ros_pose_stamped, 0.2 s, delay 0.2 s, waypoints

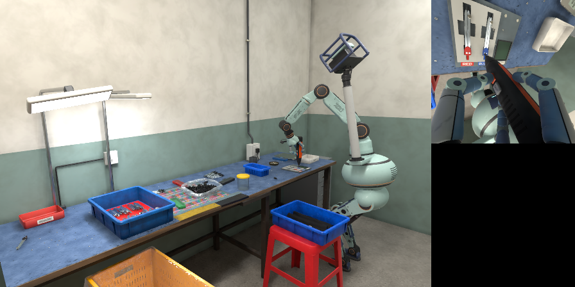R 341 147 152, -16 -52 -84, -25 -80 54, 39, tips 0 -27 145, 24 13 146, -25 13 146. Base. Camera -811 2046 622, 73 -66 -18, -67 -74 -3
pose: {position: {x: 0.3405, y: 0.1468, z: 0.1519}, orientation: {x: 0.949, y: -0.144, z: -0.044, w: 0.279}}
gripper: {position: 0.0393}
thumb: {thumb_x: 0.0000, thumb_y: -0.0274, thumb_z: 0.1451}
index: {index_x: 0.0244, index_y: 0.0129, index_z: 0.1460}
middle: {middle_x: -0.0247, middle_y: 0.0130, middle_z: 0.1459}
base: {forward: 0.0000, left: 0.0000, turn_left: 0.000}

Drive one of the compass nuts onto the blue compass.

pose: {position: {x: 0.3406, y: 0.1464, z: 0.1536}, orientation: {x: 0.948, y: -0.144, z: -0.046, w: 0.281}}
gripper: {position: 0.0243}
thumb: {thumb_x: 0.0000, thumb_y: -0.0233, thumb_z: 0.1440}
index: {index_x: 0.0024, index_y: 0.0078, index_z: 0.1370}
middle: {middle_x: -0.0020, middle_y: 0.0068, middle_z: 0.1359}
base: {forward: 0.0005, left: 0.0000, turn_left: 0.000}
